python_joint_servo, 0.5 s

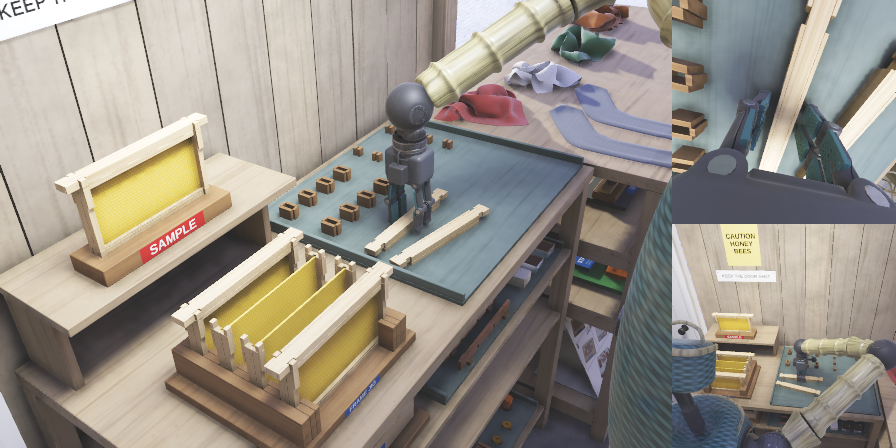R joints 123 47 44 114 -77 -63 -33, 671 -256 894, -1 -1 -100, -100 3 1, 44. Torso joints 611. Base. Camera 83 707 1614, 53 -65 -55, -80 -60 -5
arm.servo_j([2.144, 0.824, 0.759, 1.998, -1.347, -1.106, -0.583])
arm.gripper.move(0.044)
torso.move(0.611)
base.move(0.000, 0.000, 0.000)

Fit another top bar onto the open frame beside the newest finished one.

arm.servo_j([2.143, 0.824, 0.759, 1.997, -1.348, -1.104, -0.583])
arm.gripper.move(0.003)
